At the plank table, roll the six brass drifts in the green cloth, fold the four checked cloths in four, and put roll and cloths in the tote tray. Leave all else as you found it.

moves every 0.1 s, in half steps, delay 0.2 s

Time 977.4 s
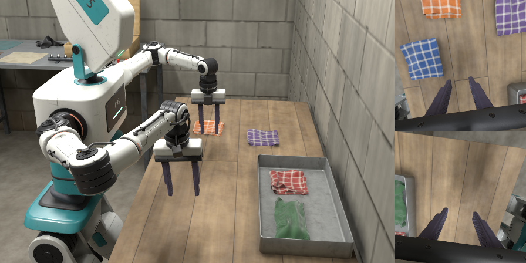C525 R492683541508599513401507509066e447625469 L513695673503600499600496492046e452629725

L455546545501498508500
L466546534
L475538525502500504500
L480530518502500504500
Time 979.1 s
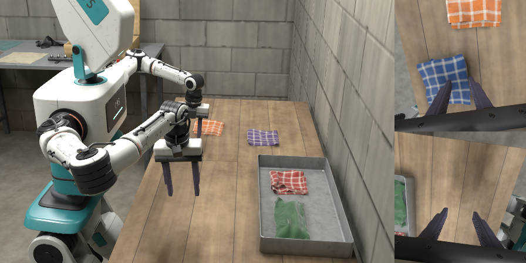C525 R492683541508599513401507509066e447625469 L494716692494600500600506493046e434638731

L502514500
L500506500
hold
hold
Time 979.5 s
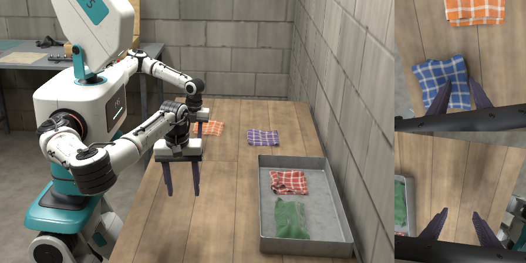C525 R492683541508599513401507509066e447625469 L494720692494600500600506493046e435638731

L500502500500500500497
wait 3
L500502500500500498497
hold
L502502500500498500497
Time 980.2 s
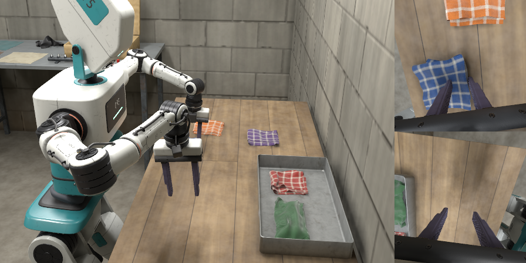C525 R492683541508599513401507509066e447625469 L494720692494600501600506493040e435638731

hold
L500502500500500500497
L500502500
L500502500500500498497
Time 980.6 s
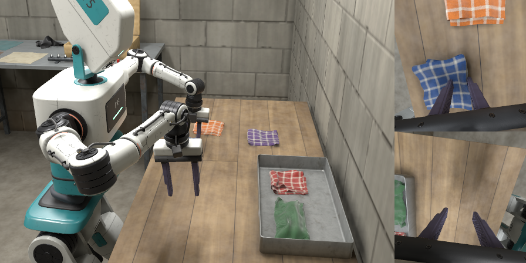C525 R492683541508599513401507509066e447625469 L494720692494600501600506494034e436638731

hold
L500504500500500500497
hold
L502502500500500500497
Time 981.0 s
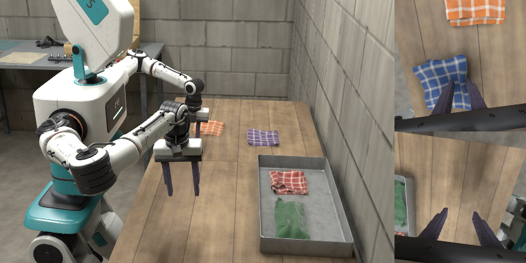C525 R492683541508599513401507509066e447625469 L494720692495600501600505493029e435638731

hold
L502504502500500498497
hold
L500504502500500500497
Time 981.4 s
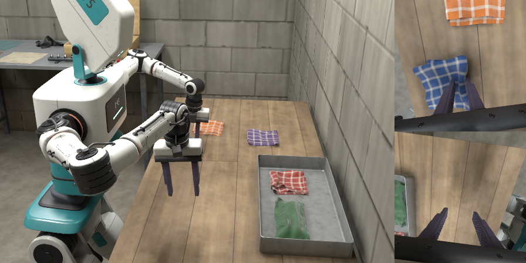C525 R492683541508599513401507509066e447625469 L494720692494600501600506493023e436638731

hold
L500504500500500500497
hold
L502504500500500498497
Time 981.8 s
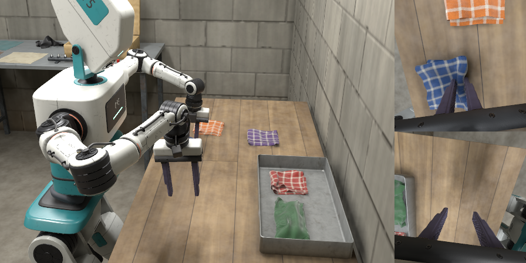C525 R492683541508599513401507509066e447625469 L494720692494600501600506493018e436638731

hold
L500504502500500500497
hold
hold
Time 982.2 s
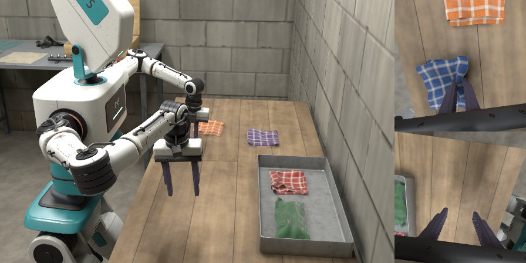C525 R492683541508599513401507509066e447625469 L494720692495600501600506493014e435638731

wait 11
L500502502500500500493
L500500502500500500493
L500502500500498498493
L500502500
L500502500500500500495
L500502500500500502495
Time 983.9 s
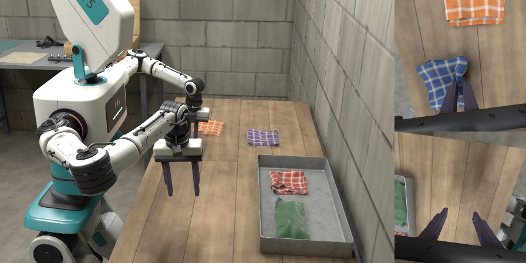C525 R492683541508599513401507509066e447625469 L494720692494600500600506493013e435638731

L500502500500500500495
hold
L498502502500500500500
hold
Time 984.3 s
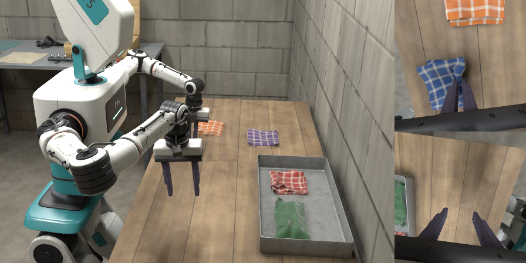C525 R492683541508599513401507509066e447625469 L494720692495600500600505493010e435638731

L500502500
L500500500
L498490500
L496480500500500498500
L492470501500500496495
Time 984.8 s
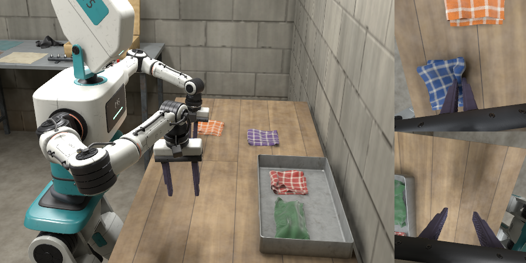C525 R492683541508599513401507509066e447625469 L494720692495600500600505493010e435638731

L492460501500500496500
L494450499500502496500
L496442496500502496500
L503432494499500494500
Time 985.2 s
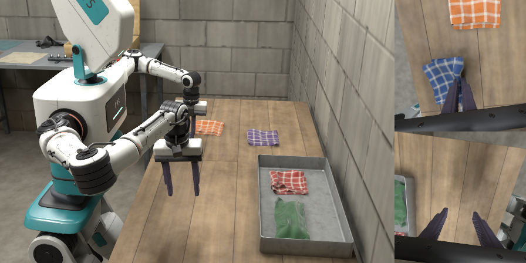C525 R492683541508599513401507509066e447625469 L493712693498600500600502493008e431638731

L511424491499500494500
L516424486499500494500
L524428481499500494500
L533434476499500492500
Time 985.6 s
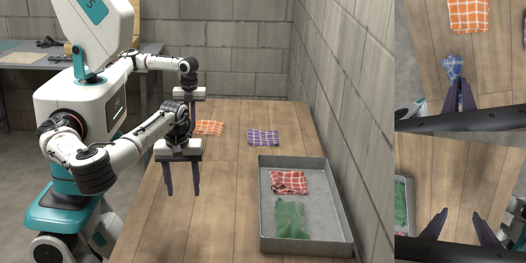C525 R492683541508599513401507509066e447625469 L494696691503600500600497492008e429638732

L544444467499500492500
L556462459499500490500
L563476454501500488500e554470484
L565486452501502488500e552464482
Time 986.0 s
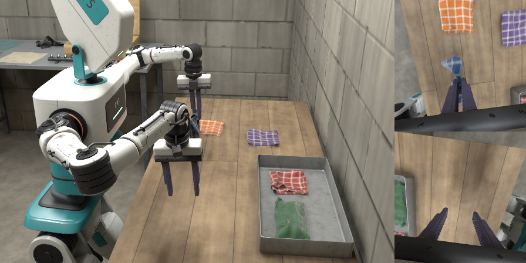C525 R492683541508599513401507509066e447625469 L502683684508600499599492492008e437634730

L567490452499502488500e554470478
L567494450497500488500e554480476
L567494450499500488500e551478474
L565492450499500488500
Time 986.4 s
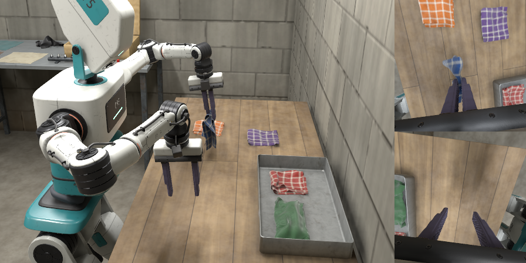C525 R492683541508599513401507509066e447625469 L517680674516599499598484492008e450627726

L563490452499500488500
L565492452499502488500
L567492450499502488500
L567490450499500488500
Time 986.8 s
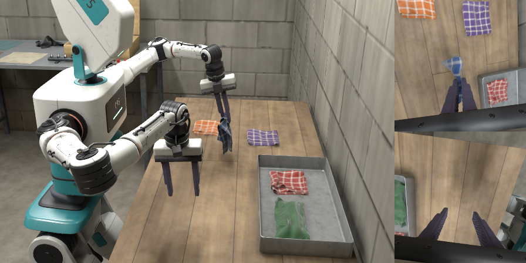C525 R492683541508599513401507509066e447625469 L531678663524597498597476492008e462623719

L565490450499500488500
L565492452498500486500e540484459
L567492452498500486500
L567492454499502488500
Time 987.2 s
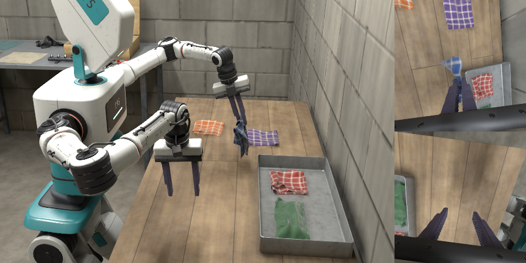C525 R492683541508599513401507509066e447625469 L545676652532595497594468492008e473620710

L567498454499502488500
L567500454498500486500
L569502456498500486500
L570502458498500486500e531500452
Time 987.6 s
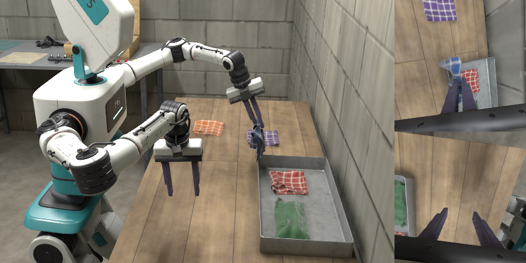C525 R492683541508599513401507509066e447625469 L560675641540592496591460491008e481618700

L570504458498500484500e528498450
L570502458500500484500e528506448
L570504458498500486500e528512446
L570504458498500486500
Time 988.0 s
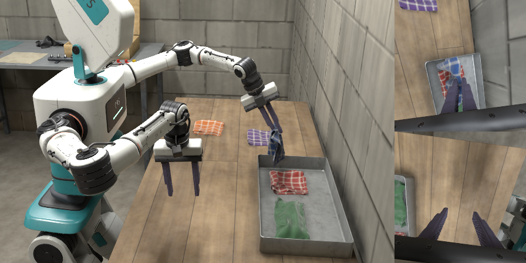C525 R492683541508599513401507509066e447625469 L576676631549587495587451492008e489618689

L570504460498500484500
L566508462498500484500
L559512467498500486500
L552516476499500488500
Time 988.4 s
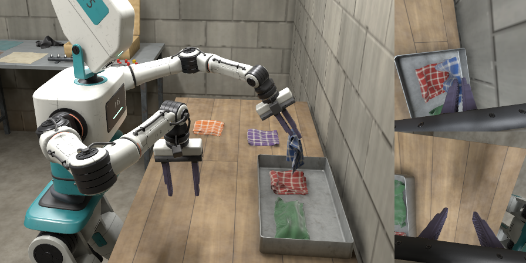C525 R492683541508599513401507509066e447625469 L591677622558582494581442492009e495622676

L543518485499500490500
L535520490501500492500
L529520493499500494500
L523520493499500494500
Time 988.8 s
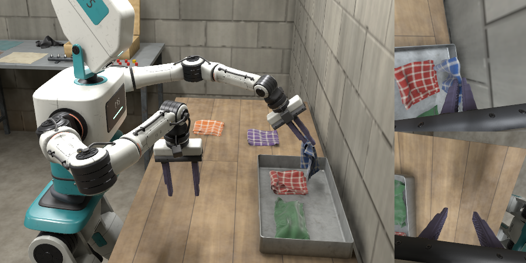C525 R492683541508599513401507509066e447625469 L602681617564577494577436493009e498627666

L518514496
L510508497
L504502500500500498500
hold
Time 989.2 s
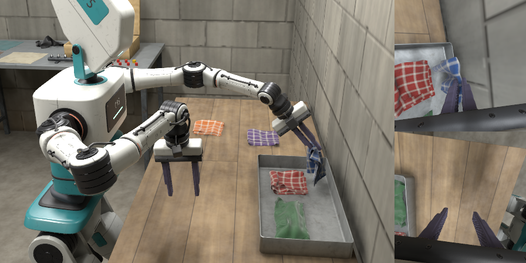C525 R492683541508599513401507509066e447625469 L606685616566575494575434493009e499631661

hold
hold
hold
hold
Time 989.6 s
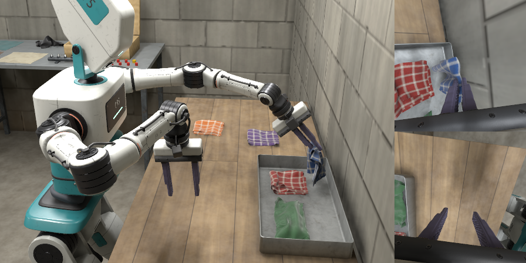C525 R492683541508599513401507509066e447625469 L607685616567574494574433493009e499631661

hold
hold
hold
hold
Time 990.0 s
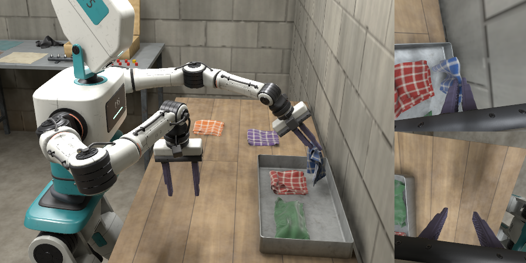C525 R492683541508599513401507509066e447625469 L607685616567574494574433493009e499631661

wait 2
L502508500
L506518499500500498500
L504526498
L496530500500500498500
L482526502500500500500e500498518
L468520504500500504500
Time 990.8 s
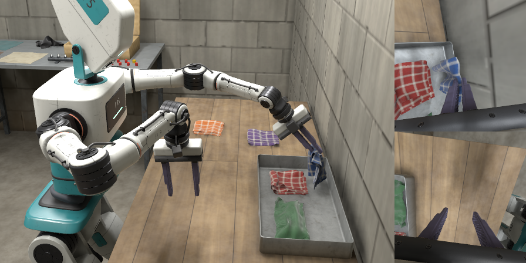C525 R492683541508599513401507509066e447625469 L607688615567574494574433493009e499633660

L462514504501500506500
L460516505501500508500
L462520504501500508500
L464524502501500508500
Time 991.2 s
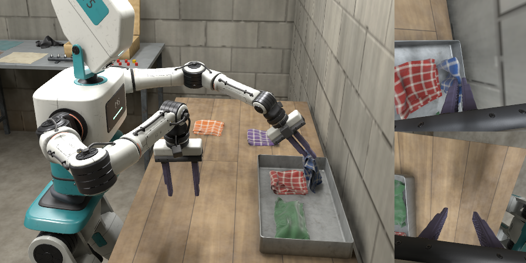C525 R492683541508599513401507509066e447625469 L601693616566575494575434493009e498632666

L466528502501500508500
L468530504501500508500
L470530503501500508500
L470528503501500508500
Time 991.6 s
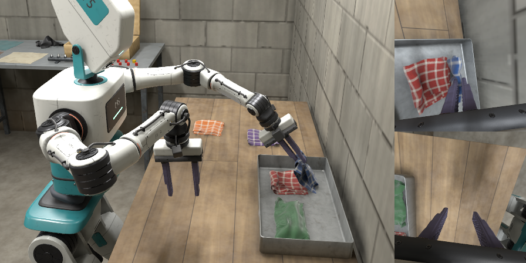C525 R492683541508599513401507509066e447625469 L593698617562579494578438492009e497632670

L470528501499500510500
L470530501499500510500
L470530503501500508500e500500504
L470528503501500508500
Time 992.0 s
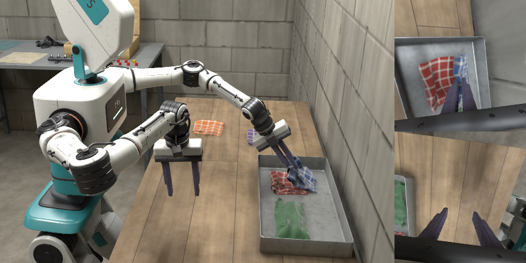C525 R492683541508599513401507509066e447625469 L587705617556582495582443492009e497634673

L474522501501500508500
L476520501501500508500
L480516502501500506500
L482512502501500506500
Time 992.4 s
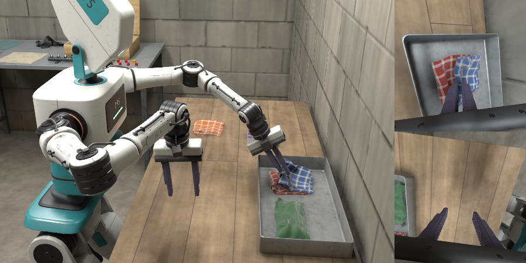C525 R492683541508599513401507509066e447625469 L580711618551586495585448492009e496634675

hold
L496502500
hold
hold
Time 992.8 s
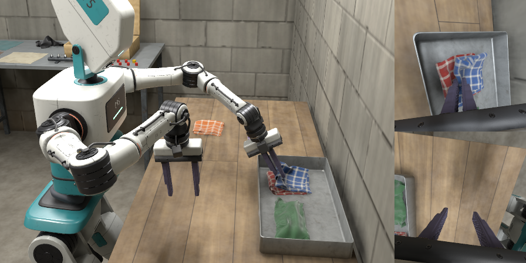C525 R492683541508599513401507509066e447625469 L577713618548588496587452492008e496635676

L494498501500500504522
L488494501501500510500
L484492502502500516500
L480494500502500518500
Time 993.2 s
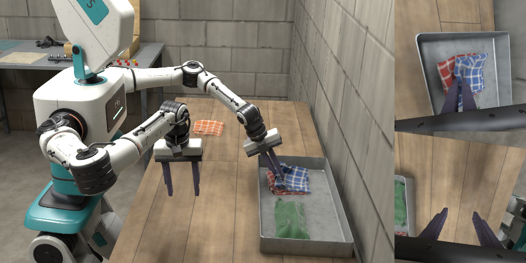C525 R492683541508599513401507509066e447625469 L576713618547588496588453492008e496635676

L480496500502500518500
L482496502500500518500
L484494502500500518500
L486492502502500518500
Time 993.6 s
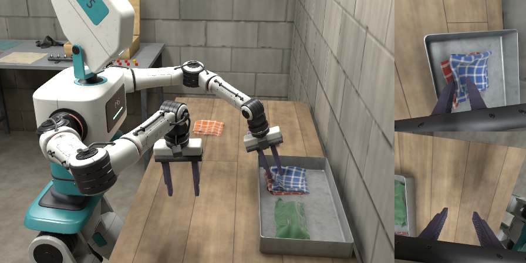C525 R492683541508599513401507509066e447625469 L572712619535594497593465491030e497634673

L492494499
hold
L500500500500500500500
hold
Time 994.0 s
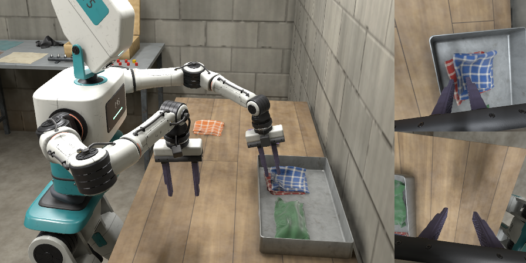C525 R492683541508599513401507509066e447625469 L569710619524597498597476491030e497634670

L500498500
L496482500500500504500
L491464505501500506500
L486442516501500506500e495466513
L485434528501500506500e491462523
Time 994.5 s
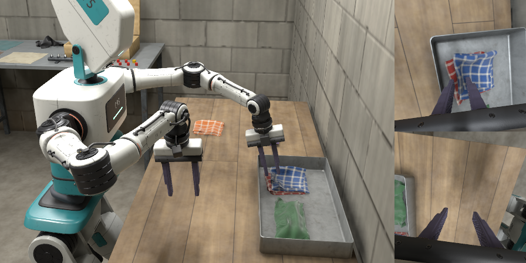C525 R492683541508599513401507509066e447625469 L569709619523597498597477491030e497633670

L490456521e492474517
L495486507e497492506
hold
hold
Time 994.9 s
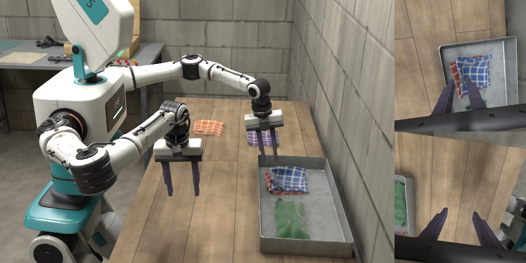C525 R492683541508599513401507509066e447625469 L566697623520598498598480491030e496627673

L496486537500500502516
L490476574502500504500
L488482590502498504500
L490496592502500504500
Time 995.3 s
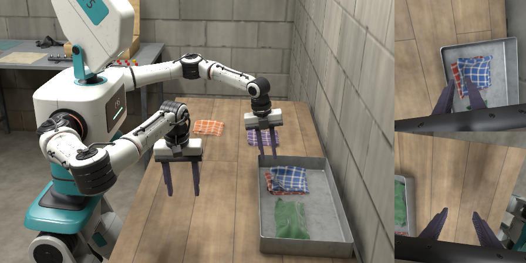C525 R492683541508599513401507509066e447625469 L566696626519598499598481490030e495626676

L493502593505500505500e475496549
L493502593e477494545
L493500593502500504500
L491502594504500504500
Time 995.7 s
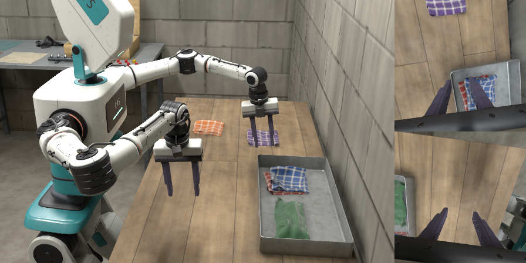C525 R492683541508599513401507509066e447625469 L563694646516599501598484490046e490626688

L493502593505498505500
L493502593505498505500
L493502593504500504500
L493502593504500504500e479500527
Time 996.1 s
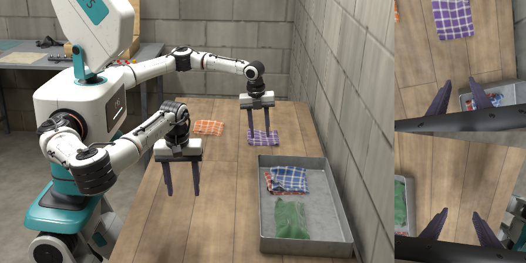C525 R492683541508599513401507509066e447625469 L562694667513599503599487491046e485626697

L492502591e481496524
L492502591502500504500
L492506591504500504500
L494514589504498504500
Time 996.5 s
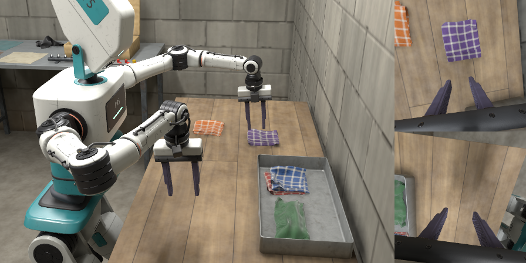C525 R492683541508599513401507509066e447625469 L560695688510599505599490491046e481627704

L495530579504498504500
L498544569
L500546552504500502500
L501542540
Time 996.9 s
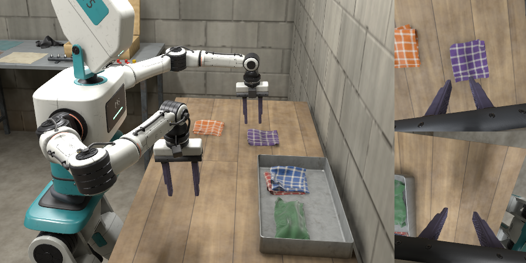C525 R492683541508599513401507509066e447625469 L559697705508599508599493491046e479629706

L503532528
L501524522
L499514512
hold
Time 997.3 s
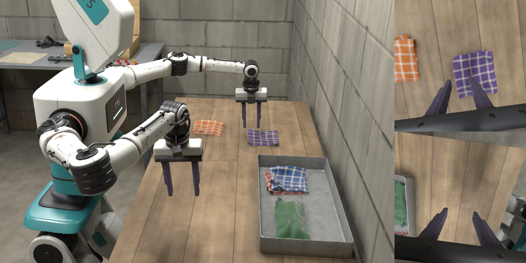C525 R492683541508599513401507509066e447625469 L559707717506599509599495491046e480634705

hold
hold
L502514500500500502500
L502528500
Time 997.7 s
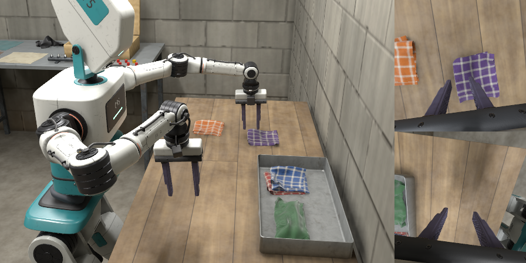C525 R492683541508599513401507509066e447625469 L559709718507599510599494491046e480635705

L502534500
L500532502
L500530502e504506496
L502526500
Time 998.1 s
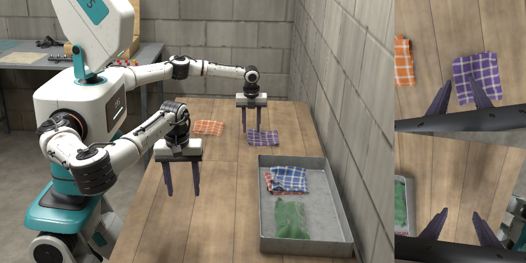C525 R492683541508599513401507509066e447625469 L559714718505599510599495491046e481637704

L502518500
L502512500
L500506502
hold
